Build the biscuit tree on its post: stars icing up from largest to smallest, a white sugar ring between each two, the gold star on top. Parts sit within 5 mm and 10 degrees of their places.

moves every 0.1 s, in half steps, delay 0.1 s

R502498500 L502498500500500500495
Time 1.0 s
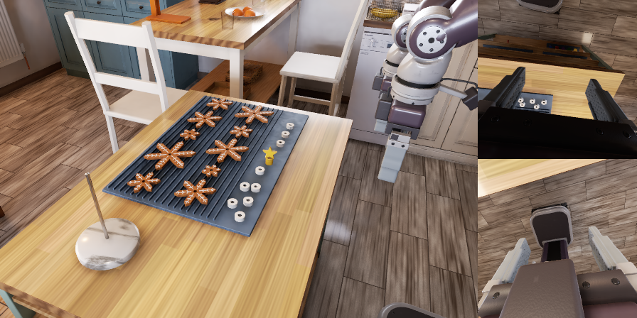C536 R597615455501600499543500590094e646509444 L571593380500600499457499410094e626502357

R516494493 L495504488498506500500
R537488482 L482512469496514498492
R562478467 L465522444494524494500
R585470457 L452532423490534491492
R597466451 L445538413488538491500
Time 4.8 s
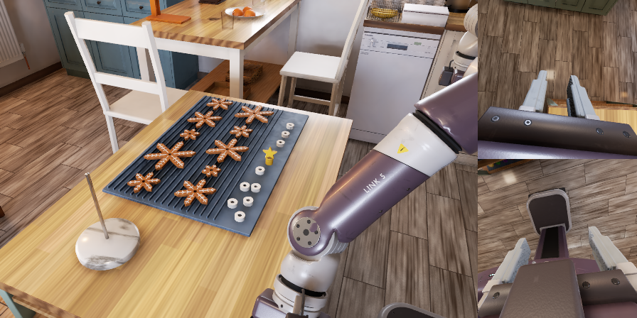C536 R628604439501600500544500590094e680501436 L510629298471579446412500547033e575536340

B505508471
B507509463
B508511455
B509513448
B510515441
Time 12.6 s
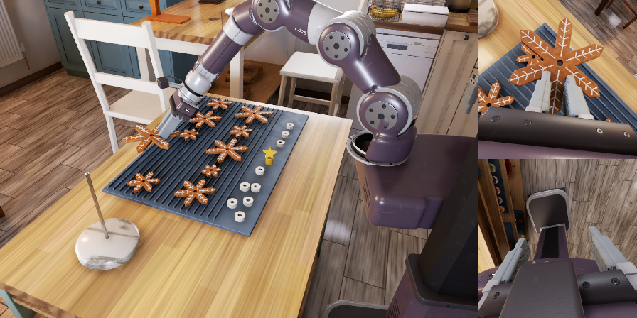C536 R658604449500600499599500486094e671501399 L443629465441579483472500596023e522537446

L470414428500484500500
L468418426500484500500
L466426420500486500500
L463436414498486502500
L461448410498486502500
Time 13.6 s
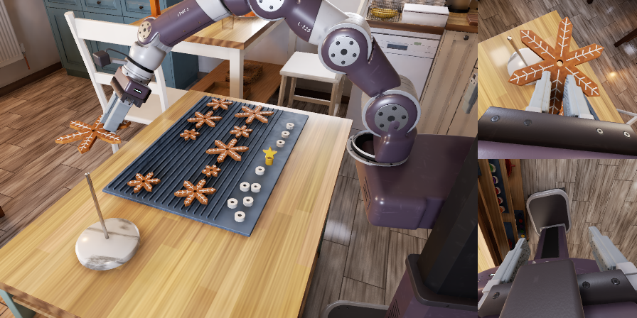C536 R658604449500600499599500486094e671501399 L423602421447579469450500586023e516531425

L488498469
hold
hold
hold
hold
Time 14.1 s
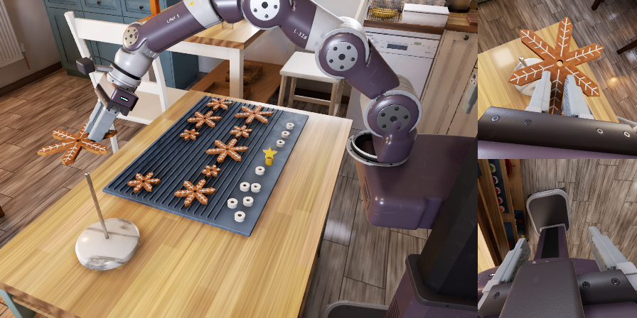C536 R658604449500600499599500486094e671501399 L420602415448579468447500585023e514532423

hold
hold
L502498502
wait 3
L509500486
L516502473
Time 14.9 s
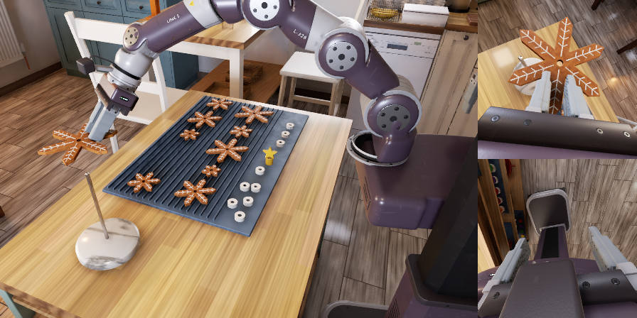C536 R658604449500600499599500486094e671501399 L420603415448579468447500585023e515531423

L520504463
L520504459
L520508459
L520510461
L520510465498498500500
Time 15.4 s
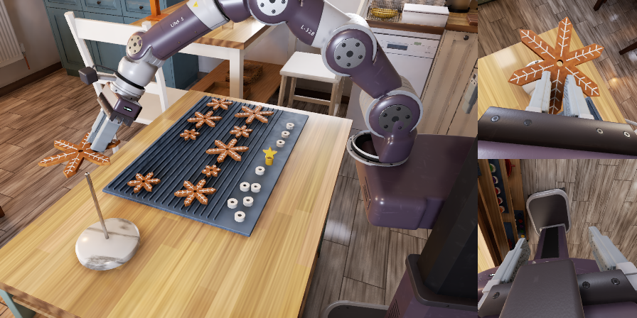C536 R658604449500600499599500486094e671501399 L425605405447579468447499585023e517528417

L518512467
L513512477
L511514485500500500500
L506514492
L502516498
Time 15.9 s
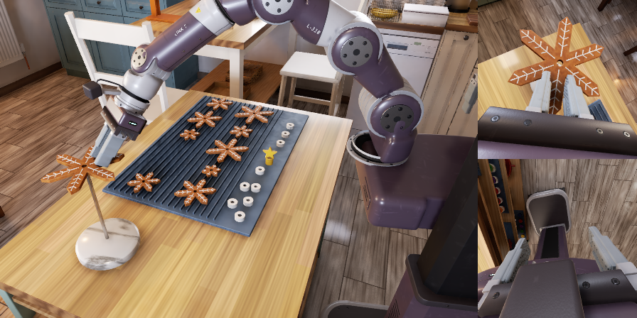C536 R658604449500600499599500486094e671501399 L428609399448579467447500585023e517528415

L502524502
L502534502
L502552500
L500566500
L502584500
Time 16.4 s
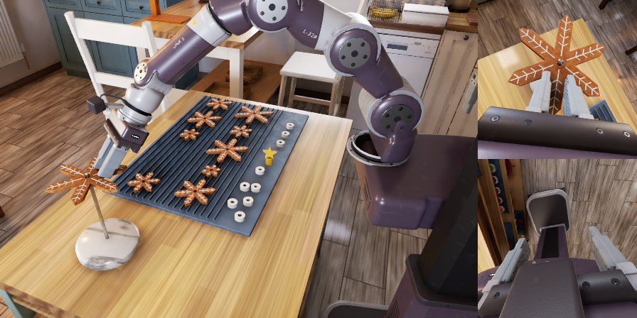C536 R658604449500600499599500486094e671501399 L428619399448579467447500585023e514534415

L502594500
L502594500
L502582500
L502560500
L502538500
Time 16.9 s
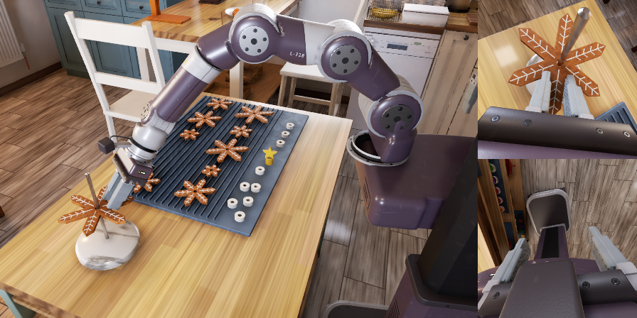C536 R658604449500600499599500486094e671501399 L428642399448579467447500585023e507549416

L502522500
L502516500
L502508500
L502502500
hold
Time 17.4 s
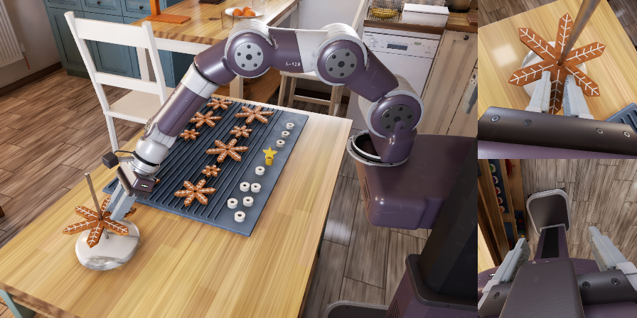C536 R658604449500600499599500486094e671501399 L428647399448579467447500585023e507552416

hold
L504522502
L504546502
L502554502
L502544502
L504532500
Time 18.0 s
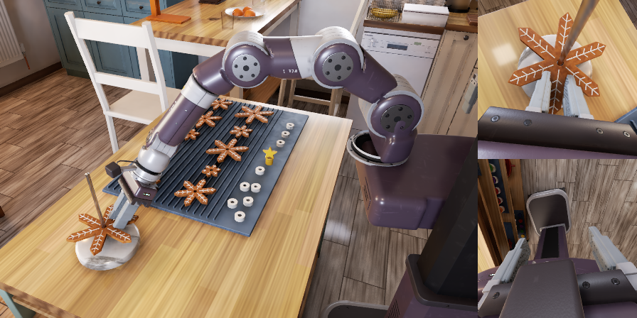C536 R658604449500600499599500486094e671501399 L428656399448579467447500585023e505560416

L504520500
L504512500
L500504500500500500510
L502502500500500500500
hold
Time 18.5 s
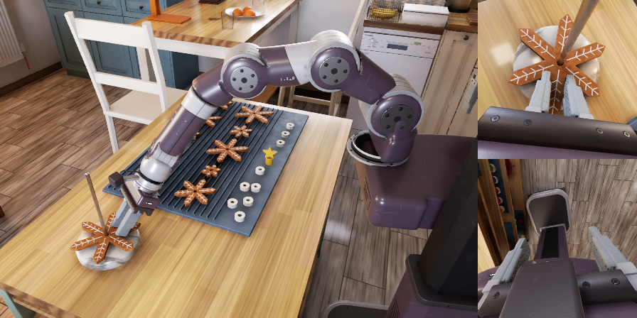C536 R658604449500600499599500486094e671501399 L428661399448579467447500585023e504563416

hold
hold
L502498500
hold
hold
L517482511
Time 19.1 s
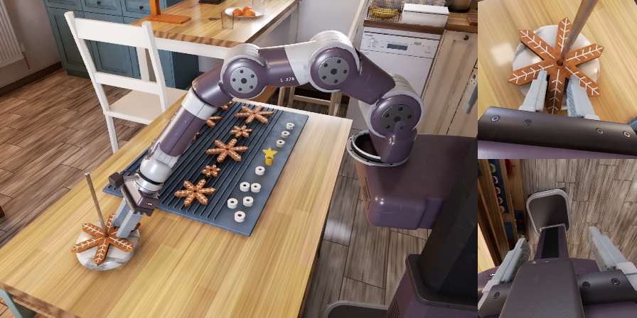C536 R658604449500600499599500486094e671501399 L428661399448579467447500585033e504563416

L537466522
L562460535500500502500
L584466543498498502500
L600478540496494504500
L606488532494492506503
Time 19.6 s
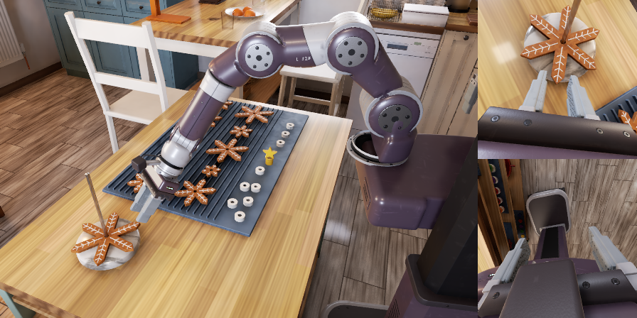C536 R658604449500600499599500486094e671501399 L445653408447577466446500584033e515552422

L611496528494492508500e556478533
L611496526494492508500e552482533
L611496524494492508500e552486535
L611498524494490508500e552492539
L611498526494490508500e550492541
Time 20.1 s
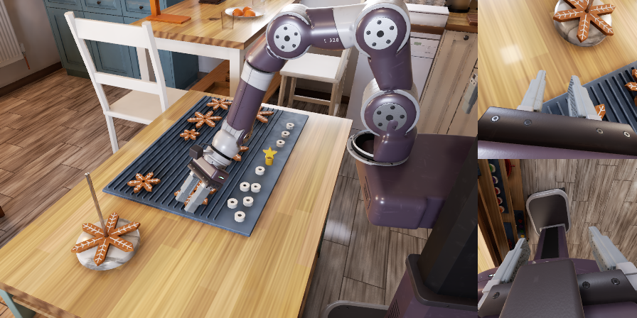C536 R658604449500600499599500486094e671500399 L473652414444571458440500580036e530547430

Re500498502 L611496526492492508500e548496547
L611496526492492508500
L609500522494490508500
L592510509494490508500
L569522492494492508500
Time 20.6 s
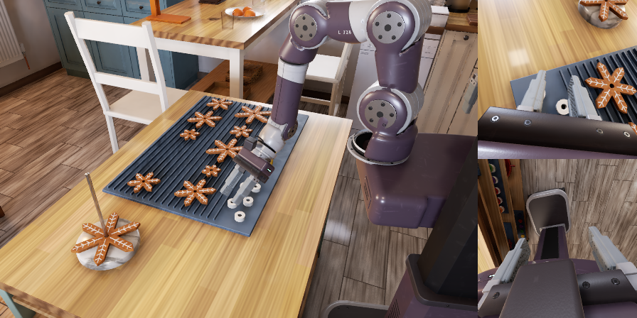C536 R658604449500600499599500486094e671500399 L500653420442564450434500575036e543548442

L525528477
L490528471498498502500
L481516479
hold
hold
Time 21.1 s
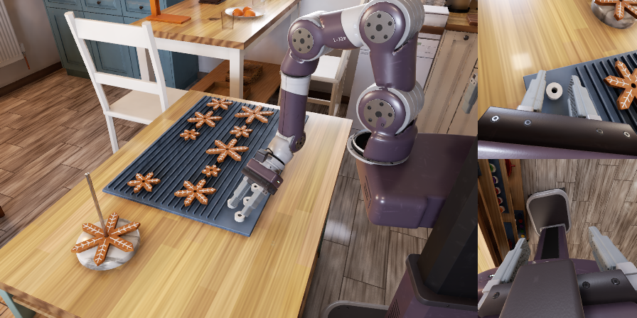C536 R658604449500600499599500486094e671500399 L501658415442561447433500574036e541554442

L504498500
L502500498
L500512498
L498522498500502500500
L500522498
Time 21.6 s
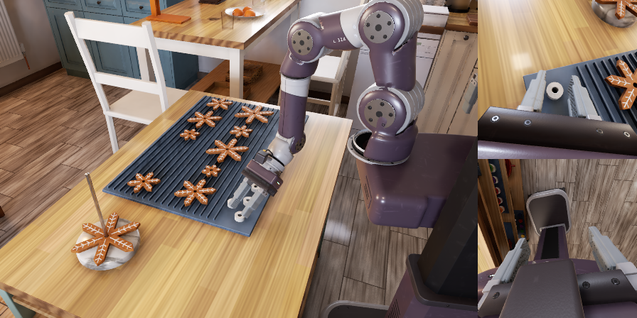C536 R658604449500600499599500486094e671500399 L501660415441561447433500574036e540556442

L500518500
L502510500
hold
hold
L502498498500500500489
hold
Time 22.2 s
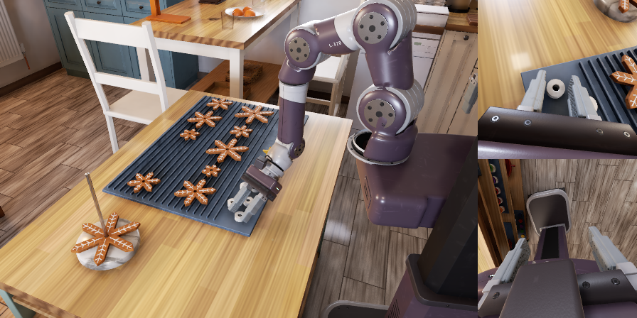C536 R658604449500600499599500486094e671500399 L501663415441561447433500575036e540559443

hold
L500498500500500500497
hold
hold
L502500500500500500496
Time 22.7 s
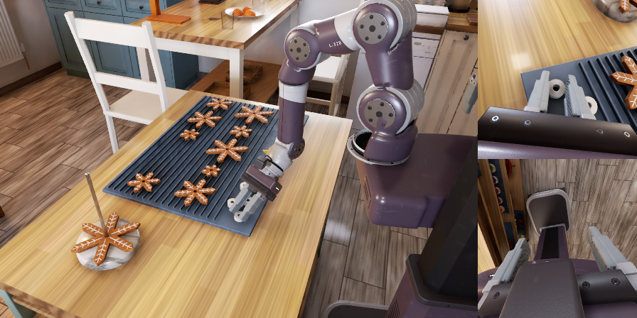C536 R658604449500600499599500486094e671500399 L500663415441561447433500575026e539559443

L502500500500500500508
hold
hold
hold
L500476498500500500506
L496450498
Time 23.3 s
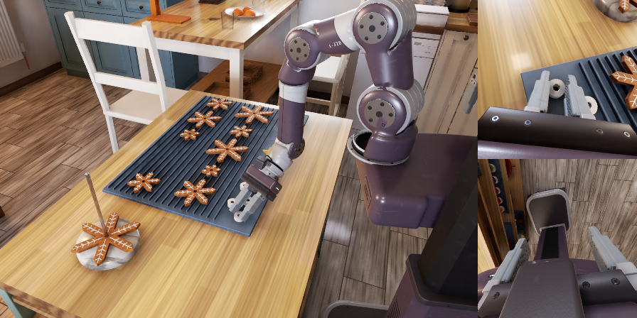C536 R658604449500600499599500486094e671500399 L500662415441561447433500575026e540557442

L478426495502502500500
L459416490500504500500
L441412485498504500500
L433416482498504500500
L429416482500504502500
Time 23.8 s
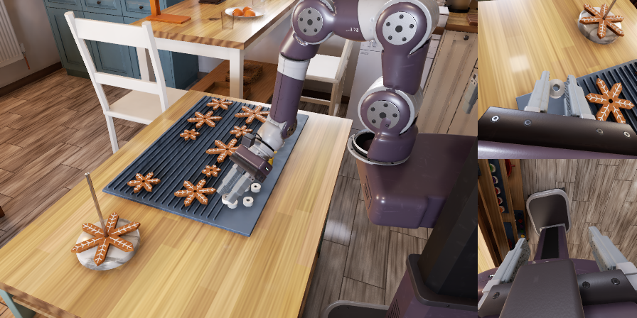C536 R658604449500600499599500486094e671500399 L489641412440562450436500577026e541539433

L429416482500506502500
L429416484498506502500
L429416484498506502500
L427420484500506502500
L425422482500506500500
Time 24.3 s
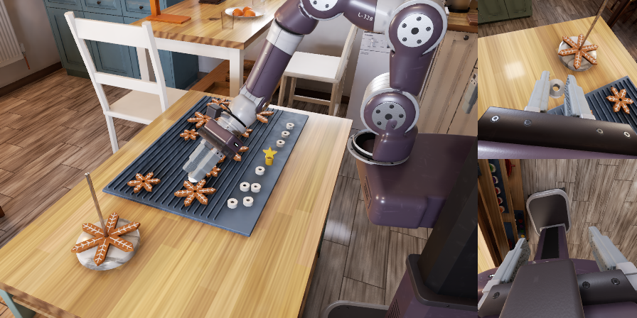C536 R658604449500600499599500486094e671500399 L470620408437562453440500580026e541526424

L421430480500506500500
L413440479500506502500
L407452479500506502500
L401464479500506502500
L399476478500506502500
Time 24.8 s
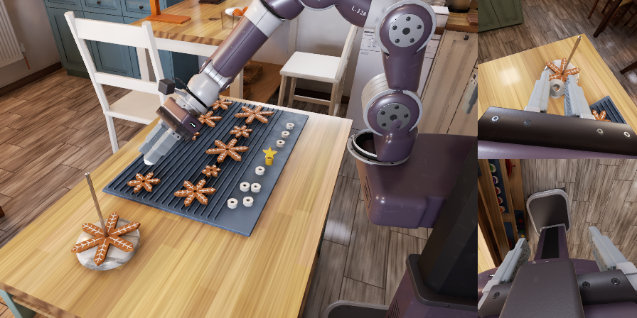C536 R658604449500600499599500486094e671500399 L446607403435562456444500583026e534523420

L401488479500506502500
L419494482
L443498487500504502500
L470496494
hold
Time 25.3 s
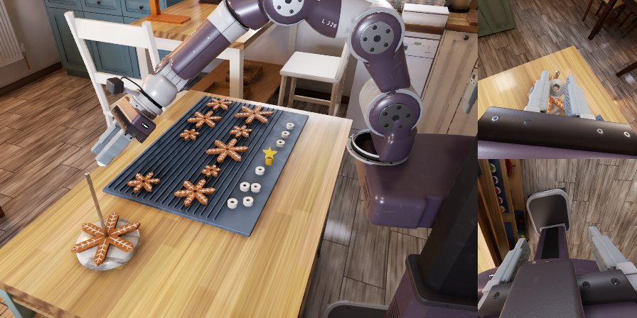C536 R658604449500600499599500486094e671500399 L427605398433562458447500585026e522529417

hold
hold
L502500500
hold
L502500500
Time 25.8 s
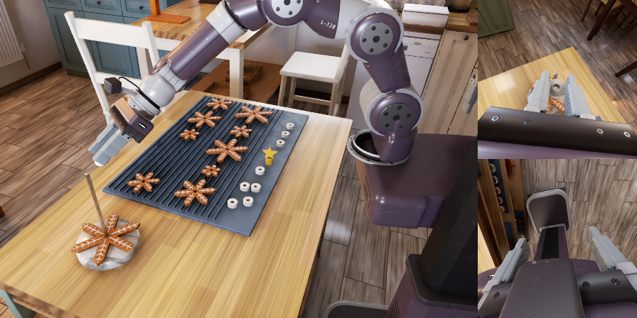C536 R658604449500600499599500486094e671500399 L427605398433562458447500585026e522529417

hold
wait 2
L490500493
L481502485
L473506480
L473506482
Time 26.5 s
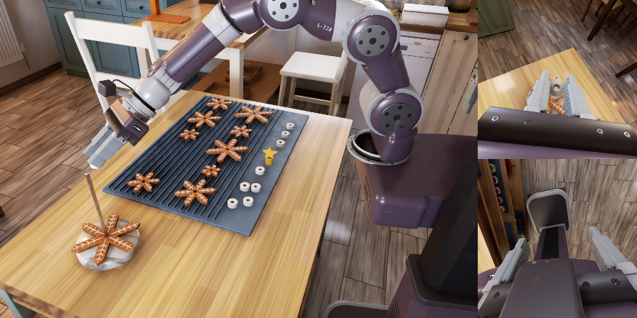C536 R658604449500600499599500486094e671500399 L423606396433562458447500585026e519531416

L479506487
L486508491
L494512496
L500516498
L502524500
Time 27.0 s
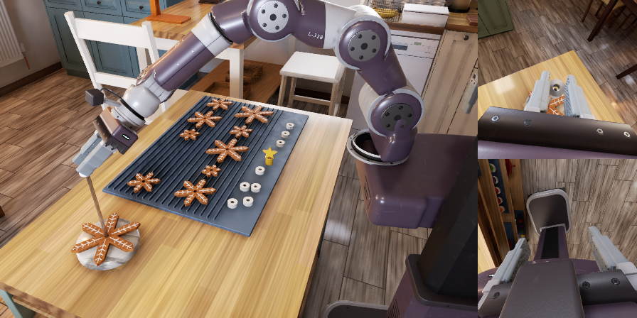C536 R658604449500600499599500486094e671500399 L420610394433562458447500585026e516535415

L502534500
L502550502
L502564502
L502584500
L502598500
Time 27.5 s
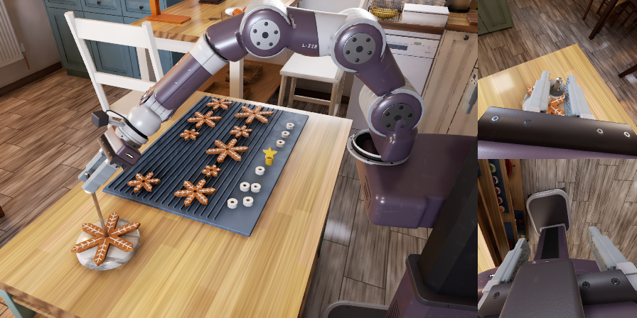C536 R658604449500600499599500486094e671500399 L420625394433562458447500585026e512545415

L502604500
L504604502
L504596502
L504582502
L504560500
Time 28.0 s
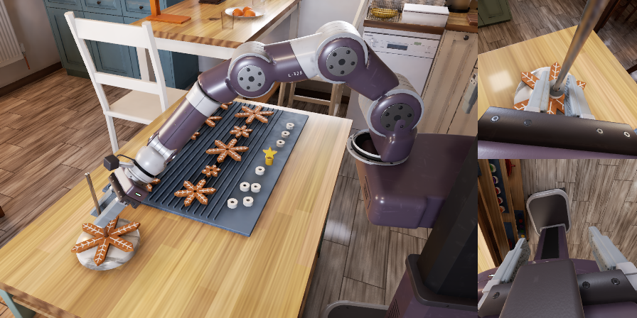C536 R658604449500600499599500486094e671500399 L420651394433562458447500585026e507566416

L502538500
L502522500
L502512500
L502506500
L502504500500500500512
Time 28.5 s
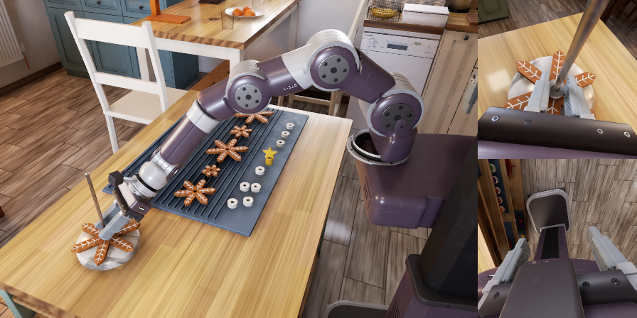C536 R658604449500600499599500486094e671500399 L420658394433562458447500585026e507572416

hold
hold
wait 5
L502496502
hold
hold
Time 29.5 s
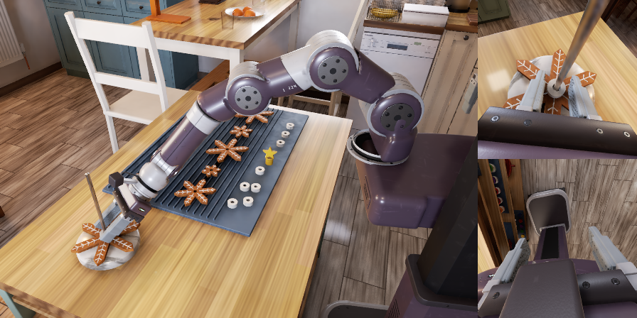C536 R658604449500600499599500486094e671500399 L420658394433562458447500585038e507572416

hold
L520480509
L539464524
L562458545500504500500
L579468564500508498500
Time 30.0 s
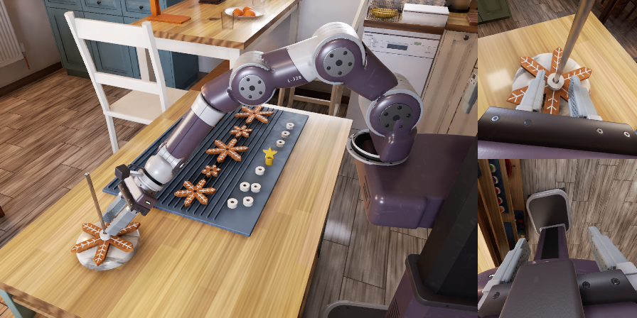C536 R658604449500600499599500486094e671500399 L427653399433562459448500586038e511564419

L578480582498516496500
L569492596498524494500
L564500604498528494500
L564500606498530494497
L566500606500532494500
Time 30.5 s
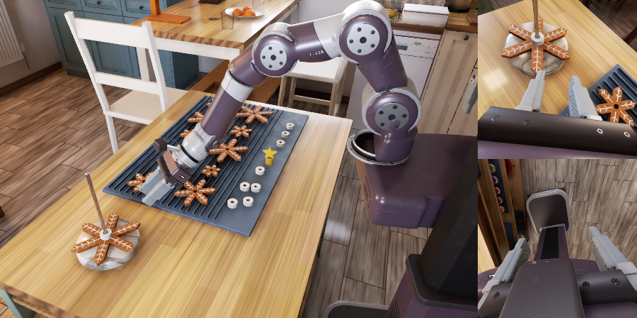C536 R658604449500600499599500486094e671500399 L445650423428564473467503594035e523555428

L566500604500532494500
L566500604500530494500
L564500606498530494500
L566498606498532494500
L566500606500532494500
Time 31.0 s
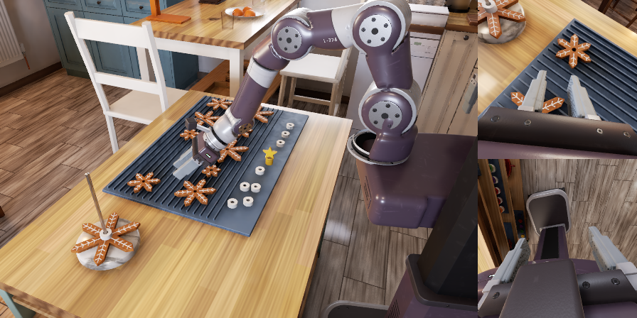C536 R658604449500600499599500486094e671500399 L461650450426567492493505600035e533550438

L568500606500530492500
L568500606500530492500
L568498606500532494500
L568498606500532494497
L568498606500532494500
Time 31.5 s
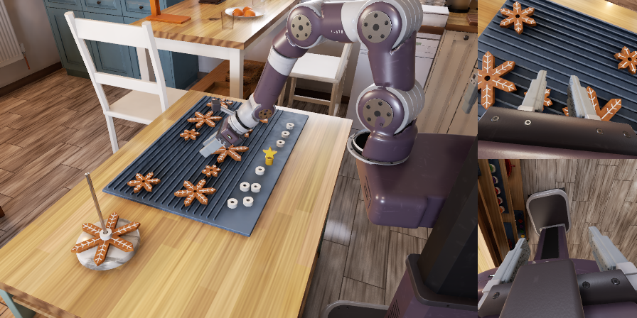C536 R658604449500600499599500486094e671500399 L479650477430571511520505598034e542548448

L568498606500532494500
L570498604500532494500
L570498604500532494500
L570498604500532492500
L570498606500532492500
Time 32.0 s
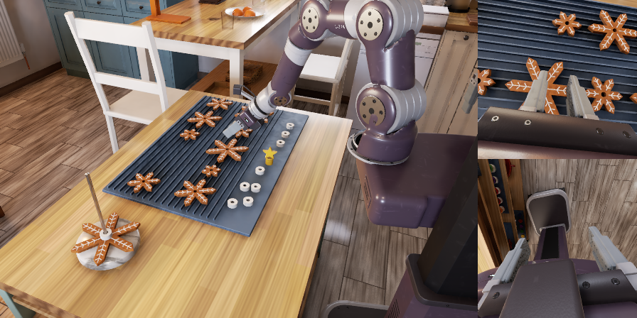C536 R658604449500600499599500486094e671500399 L496650503439574528546504589032e550548457

L570498604500532494500
L572498604500532494500
L572496604500532494500
L573498602500532494500
L569502602500532494500
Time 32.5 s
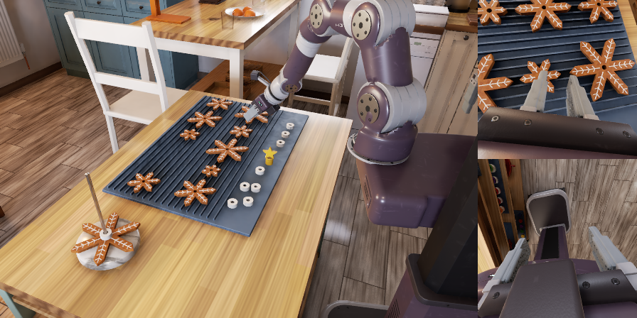C536 R658604449500600499599500486094e671500399 L514650530452577542568502573032e556549468

L561508595500528494500
L536524572500520496500
L509536547
L497526522500504498500
hold
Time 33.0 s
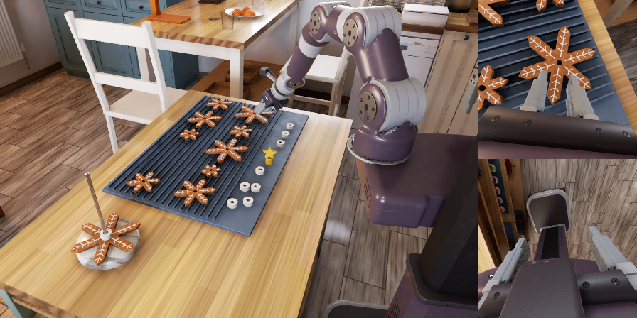C536 R658604450500600499599500486094e671500399 L521657546461579547578501563032e557557477

hold
hold
hold
hold
hold
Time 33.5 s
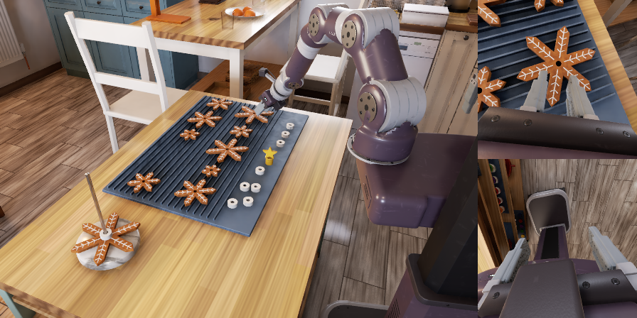C536 R658604449500600499599500486094e671500399 L521657546462579547578500563032e557557477

L500498498
hold
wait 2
L496512500502502500500
L492526504
L494530502
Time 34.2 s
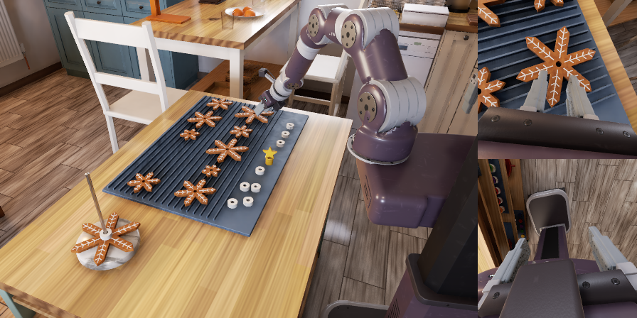C536 R658604449500600499599500486094e671500399 L520659546462579548578500562032e556560477

L498522502
L502510500
hold
hold
L500498498500500500489
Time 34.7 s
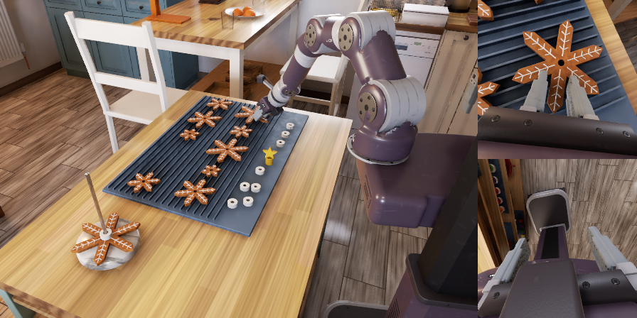C536 R658604449500600499599500486094e671500399 L520663547462579548578500562032e556564478

hold
hold
L502498498500502500496
hold
L502498498500500500500
